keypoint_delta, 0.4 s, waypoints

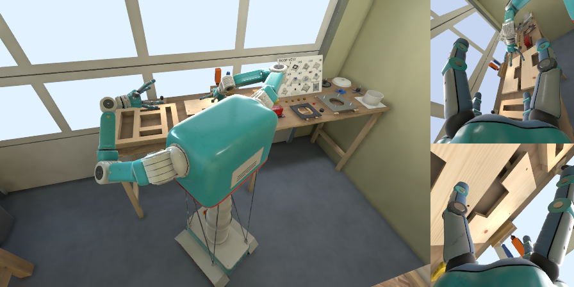R 13 741 1153, -36 82 44, -16 -52 84, 126, tips 0 -73 123, 96 0 108, 0 72 123, -96 0 108. L -279 541 877, 81 7 58, 57 4 -82, 126, tips 0 73 123, 73 0 123, 0 -73 123, -73 0 123. Base. Camera 910, 2 70 71, 100 -3 0

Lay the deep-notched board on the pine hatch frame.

R518515510518503518515493510t500500500i500500500r500500500 L500500500 B500500500
